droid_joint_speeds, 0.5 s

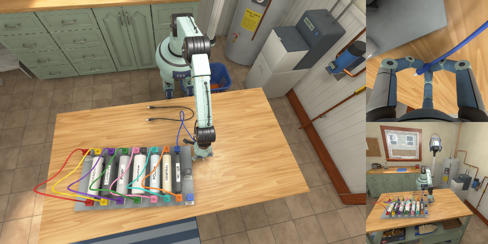R joints 2 57 61 5 51 -125, 662 -11 23, 8 6 -100, -49 87 1, 10, tips 0 -16 133, 9 9 130, -7 8 130. Torso joints 304. Base. Camera 884 -197 937, -42 12 -90, 19 98 4

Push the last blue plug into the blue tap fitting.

[0.00, -0.02, 0.00, 0.00, 0.02, 0.00, 1.00, 0.000, 0.000, 0.000, 0.000, 0.000, 0.000, 0.000, 0.000, 0.000, 0.000, 0.000, 0.000, 0.000]
